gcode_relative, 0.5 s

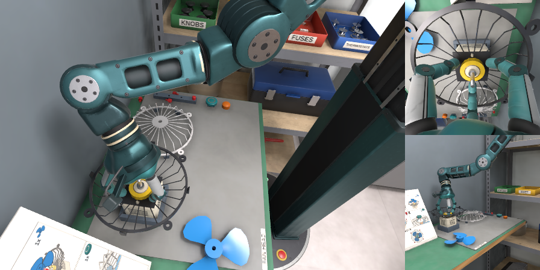R 472 198 112, 1 0 -100, 79 -62 1, 59, tips 0 -38 152, 33 19 153, -33 19 153. Base. Camera 373 426 578, -6 -63 -77, -100 0 8

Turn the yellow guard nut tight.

G91 G1 X0.3 Y-0.8 Z-0.5 A-0.3 B-0.3 C60.4 S59.3
